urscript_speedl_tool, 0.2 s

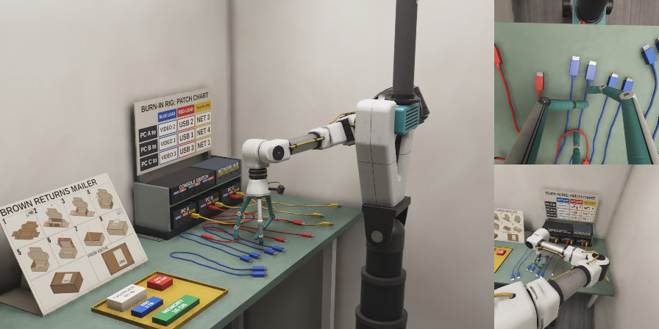R 44 754 1965, 5 99 -11, -88 -1 -48, 85, tips 0 21 186, 25 14 199, -84 48 199. Base. Camera 781, 0 25 97, 100 0 0

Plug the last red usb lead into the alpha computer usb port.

speedl(in_tool([0.039, -0.028, 0.005, 0.00, 0.00, 0.00]), a=5)
rq_move(132)
set_thumb([0.000, 0.000, 0.000])
set_index([0.000, 0.000, 0.000])
set_middle([0.000, 0.000, 0.000])
set_base([0.000, 0.000, 0.00])
